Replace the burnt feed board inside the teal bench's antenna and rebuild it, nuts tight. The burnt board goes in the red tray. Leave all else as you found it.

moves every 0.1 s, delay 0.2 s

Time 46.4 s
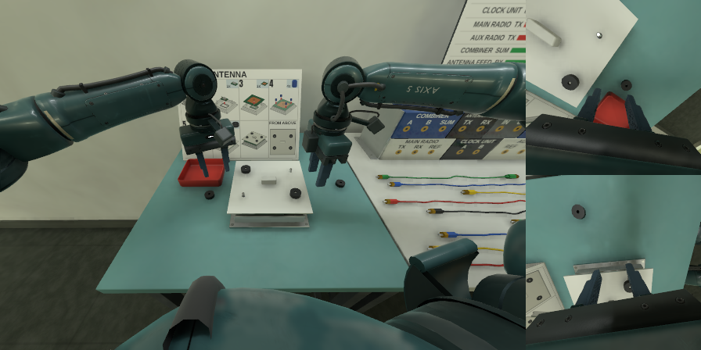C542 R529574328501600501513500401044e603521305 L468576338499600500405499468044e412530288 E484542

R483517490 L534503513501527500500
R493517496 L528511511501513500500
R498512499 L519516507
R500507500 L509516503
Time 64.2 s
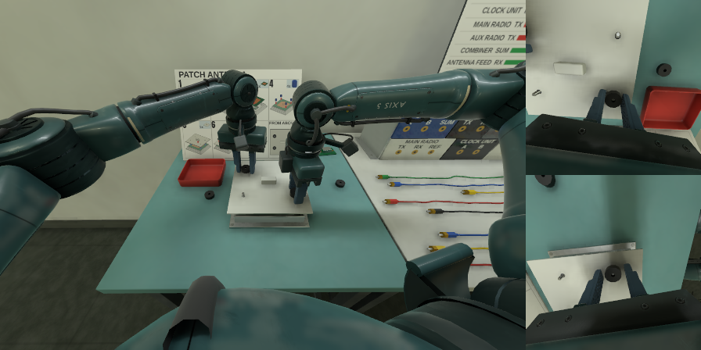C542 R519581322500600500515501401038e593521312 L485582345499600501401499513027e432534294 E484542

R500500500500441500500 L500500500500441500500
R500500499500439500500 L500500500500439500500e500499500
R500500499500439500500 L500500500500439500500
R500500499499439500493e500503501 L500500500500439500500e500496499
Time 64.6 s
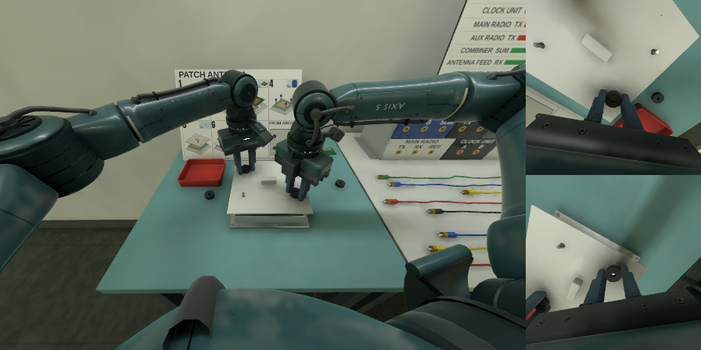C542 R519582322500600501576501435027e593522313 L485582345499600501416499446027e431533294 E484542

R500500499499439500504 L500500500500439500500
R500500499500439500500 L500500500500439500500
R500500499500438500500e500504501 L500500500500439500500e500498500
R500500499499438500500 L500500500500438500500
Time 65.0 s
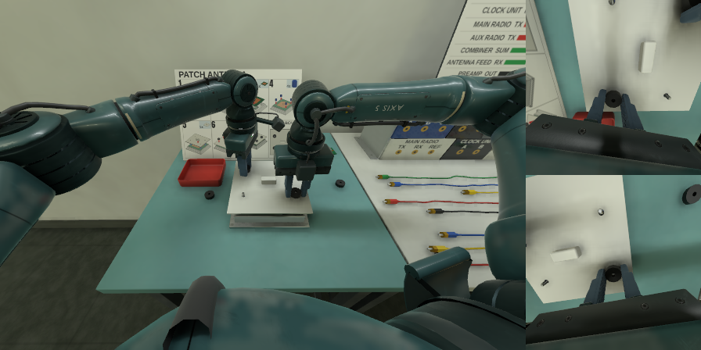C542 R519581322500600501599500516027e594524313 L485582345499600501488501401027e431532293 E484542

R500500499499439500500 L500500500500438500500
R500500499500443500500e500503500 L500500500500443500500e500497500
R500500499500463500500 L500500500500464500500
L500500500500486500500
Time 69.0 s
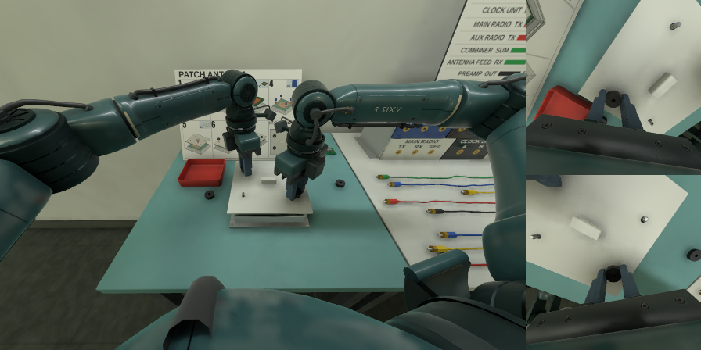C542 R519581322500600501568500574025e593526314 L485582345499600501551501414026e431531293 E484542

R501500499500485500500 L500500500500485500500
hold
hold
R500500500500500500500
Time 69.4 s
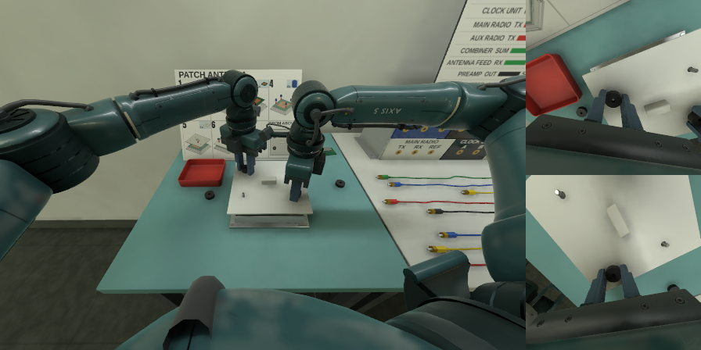C542 R519581322500600501529499596025e594527314 L485582345499600501583501444026e431531293 E484542

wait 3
R500500500499506500513 L500500500500505500512
R501500499499514500500 L500500500500513500500
R501500500500532500500 L500500500500532500500
R500500500501549500500 L500500500500550500500
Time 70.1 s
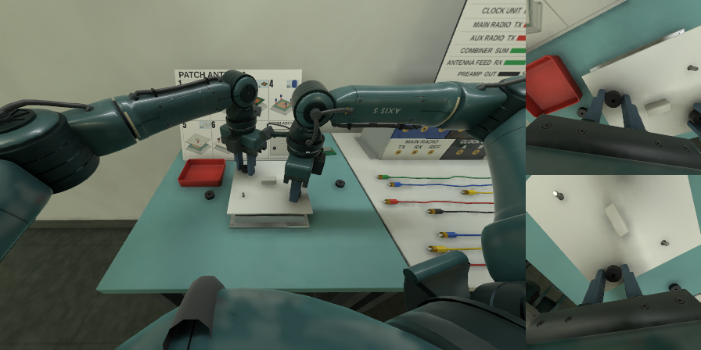C542 R519582322500600500534500594034e593527314 L485582345499600501580501440035e431531293 E484542

R500500500500559500500e499494499 L500500500500559500500e500501500
R500500500500561500500 L500500500500561500500
R500500500500561500500 L500500500500561500500
R500500500500561500500e499494499 L500500500500561500500e501501500
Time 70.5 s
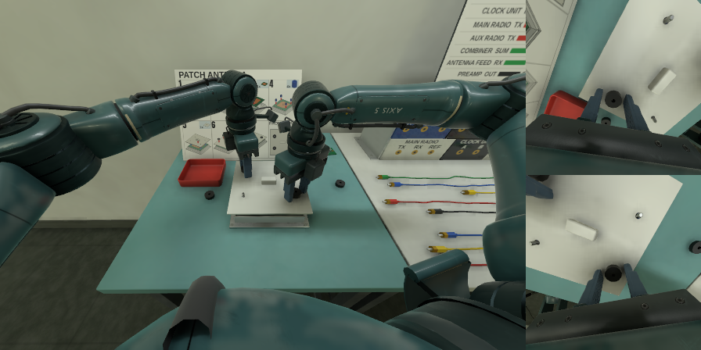C542 R519582322500600500587500549038e594526314 L485582345499600501522501403038e431532293 E484542

R500500500500561500500 L500500500500561500500
R500499500500561500500 L500499500500561500500
R500500500500561500500 L500501500500561500500e499501499
R500500500500561500500e499492498 L500500500501561500500
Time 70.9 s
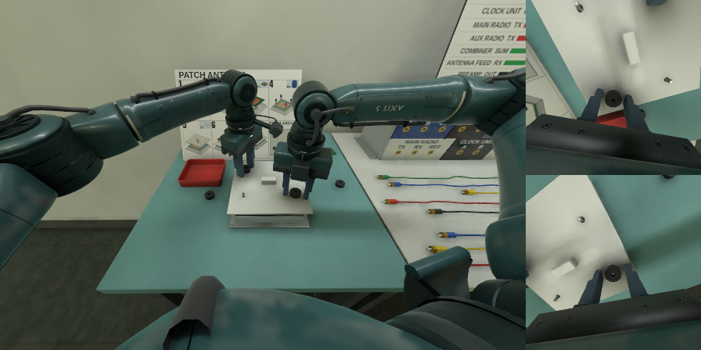C542 R519582322500600501593500464038e594524313 L485582345499600500439500421038e431533294 E484542

R500500500500561500500 L500499500501561500500
R500500500500557500500 L500500500500557500500
R500500500500537500500 L501501500500537500500
R500500500 L500500500
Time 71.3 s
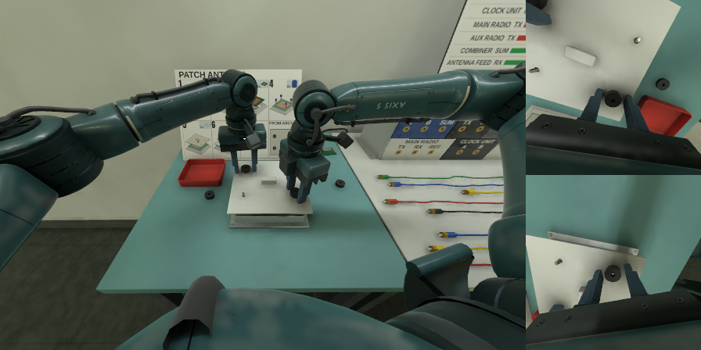C542 R519581322500600500532501405038e594521313 L485581345499600501400499496038e431533294 E484542

L500500500500502500500
R500500500500500500500
L500500500
hold
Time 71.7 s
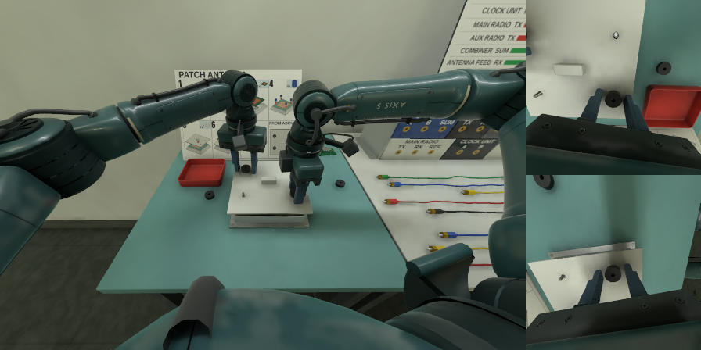C542 R519581322500600500511501401038e593521312 L485582345499600500402499518038e431534294 E484542

R500500500500499500482 L500500500500499500482
R500500500500495500500 L500500500500495500500
R500500500500488500500 L500500500500488500500
R500500500500469500500 L500500500500469500500e500497500
R500500500500450500500 L500500500500450500500
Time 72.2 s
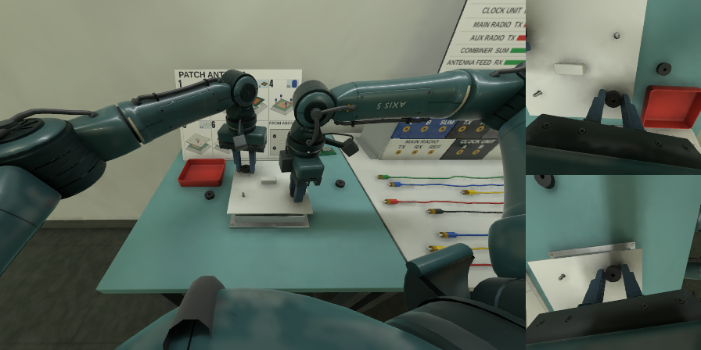C542 R519581322500600501513501401028e593521312 L485582345499600500401499515027e432534294 E484542

R500500500500441500500e500503501 L500500500500441500500
R500500499500439500500 L500500500500439500500
R500500499500439500500 L500500500500439500500e499496499
R500500499500439500500 L500500500500439500500
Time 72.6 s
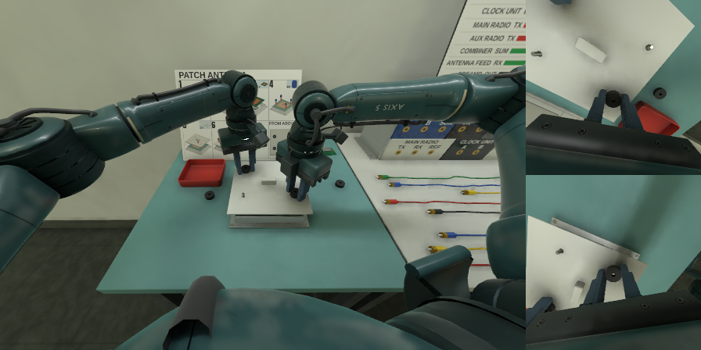C542 R519582322500600501568501427027e594523313 L485582345499600501410500456027e431534294 E484542

R500500499500439500500e499504501 L500500500500439500500
R500500499499438500500 L500500500500439500500
R500500499499438500500 L500500500500439500500e501496500
R500500499500439500500e499504501 L500500500500439500500
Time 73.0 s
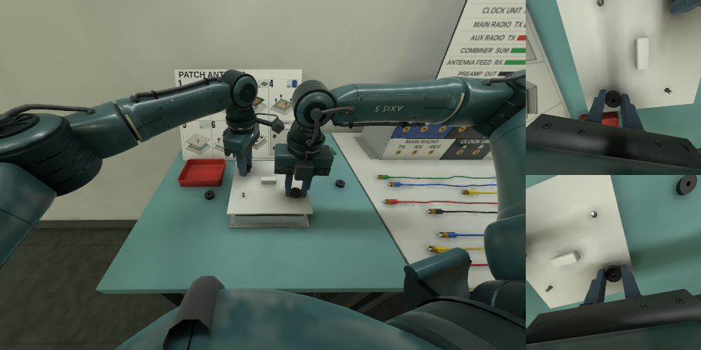C542 R519581322500600501600500505027e594525313 L485582345499600501477501403027e431532293 E484542

R500500499500439500500 L500500500500439500500
R500500499499443500500e501501500 L500500500500442500500
R500500499499463500500 L500500500500463500500
L500500500500486500500
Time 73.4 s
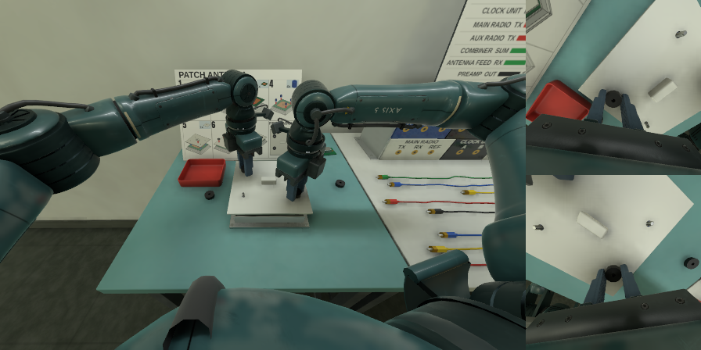C542 R519581322500600501559499581027e594527314 L485582345499600501560501420027e431531293 E484542

hold
hold
R500500500500505500511 L500500500500505500511
R500500500500513500500 L500500500500513500500
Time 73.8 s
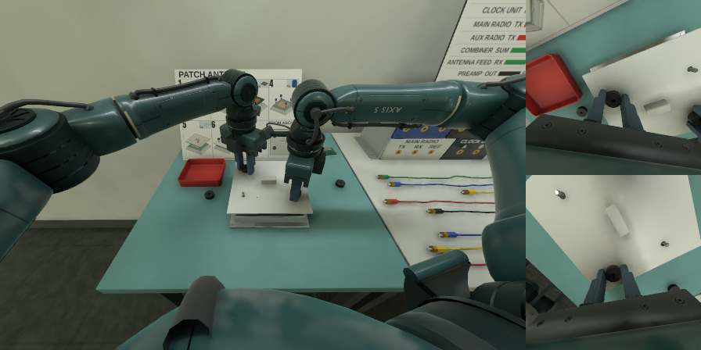C542 R519581322500600501530499595027e594527314 L485581345499600501583502444027e431531293 E484542

R500500500499531500500 L500500500500531500500
R500500500499550500500 L500500500500549500500e498501499
R500500500500559500500 L500500500500559500500
R500500500501561500500 L500500500500561500500
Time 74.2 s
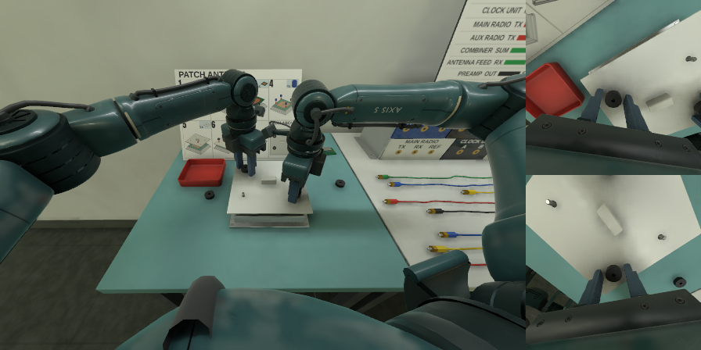C542 R519581322500600500550500587038e593527314 L485581345499600501569502427038e431532293 E484542

R500500500500561500500e500494499 L500500500500561500500e500501500
R500500500500561500500 L500500500500561500500
R500500500500561500500 L500500500500561500500
R500501500500561500500e500495498 L500501500500561500500e500501501
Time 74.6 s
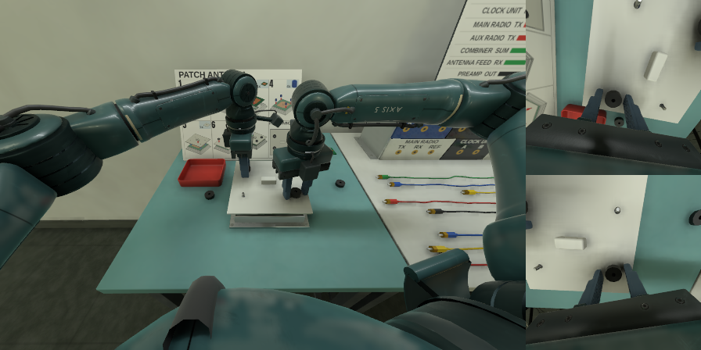C542 R519582322500600500598500518038e593525313 L485582345499600501490501401038e431533293 E484542

R500500500500561500500 L500500500500561500500
R500499500500561500500 L500499500500561500500
R500500500500561500500e499495499 L500500500500561500500
R501500500500557500500 L500500500500557500500
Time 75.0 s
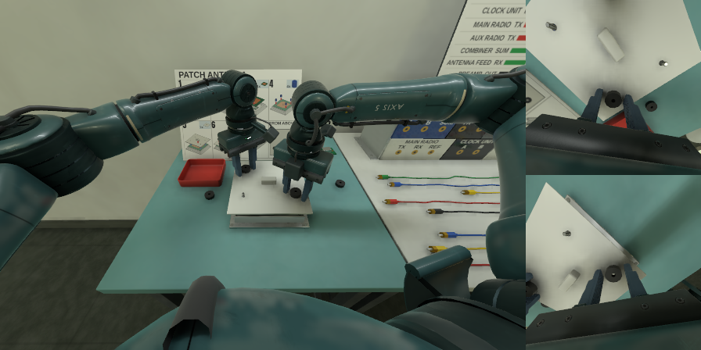C542 R519581322500600501577501436038e593523313 L485582345499600500417499445038e431533294 E484542

R500500500500537500500 L500500500501537500500
R500500500
L500500500500502500500
R500500500500500500500
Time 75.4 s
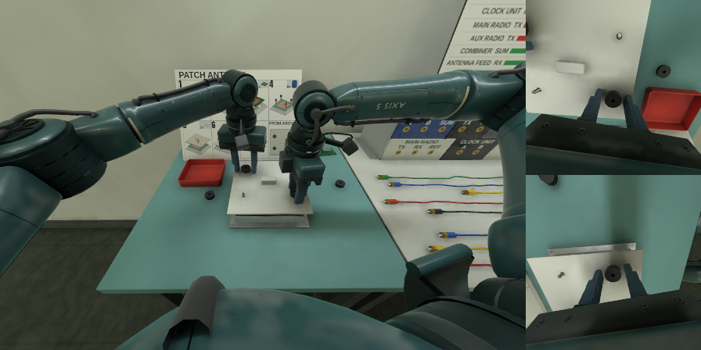C542 R519581322500600500513500401038e593522313 L485582345499600500401499516038e432534294 E484542

hold
L500500500500500500500
R500500500500499500483 L500500500500499500483
R500500500500495500500 L500500500500495500500e499496499
R500500500500487500500 L500500500500488500500
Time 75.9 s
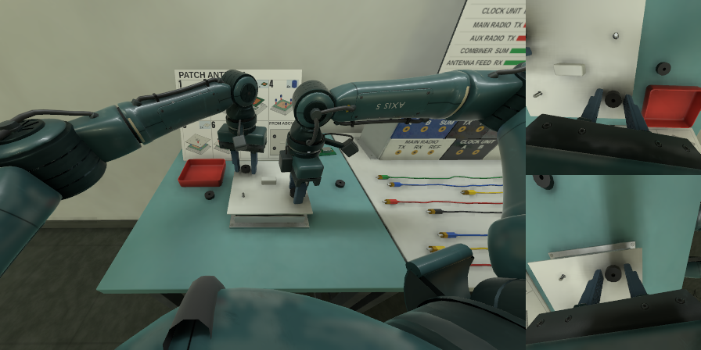C542 R519581322500600500510500401038e593522313 L485582345499600500402499518038e432534294 E484542

R500500500500469500500e499500500 L500500500500469500500
R500500500500451500500 L500500500500450500500
R500500500500441500495 L500500500500441500500
R500500500500439500500e500504501 L500500500500439500500e500497501
